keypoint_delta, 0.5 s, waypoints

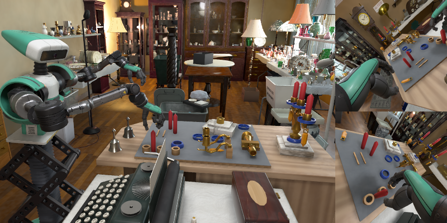R -69 456 1133, -1 100 1, 89 0 45, 42, tips 15 19 125, 23 75 125, 6 75 126, -10 41 66, -21 39 60. L -179 347 1551, 25 97 -8, -92 26 29, 41, tips 15 -19 125, 24 -74 126, 6 -75 125, -10 -40 66, -22 -39 60. Base. Camera 609, 0 32 95, 100 0 0

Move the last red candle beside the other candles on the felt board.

R502552502499501496507501500t500500500i500500500m500500500r500500500l500500500 L500500500496501501504499499t500500500r500500500l501500500 B500500500
